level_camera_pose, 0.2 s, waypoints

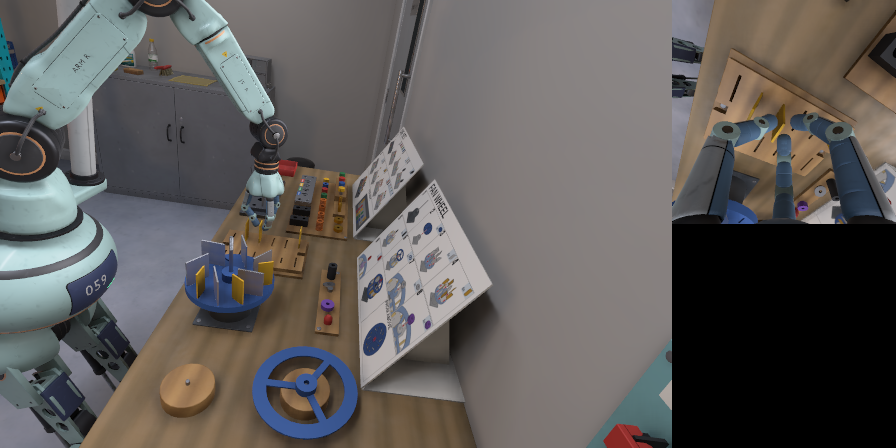R -125 497 880, 0 100 0, 100 0 -4, 19, tips 0 -17 147, 15 9 146, -15 9 146. Base. Camera 569, 7 47 88, 99 -14 0
R469624470500600500600500496019t500500500i500500500m500500500 B500500500

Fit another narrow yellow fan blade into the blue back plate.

R468625470500600500600500498003t500509500i493496500m507496500
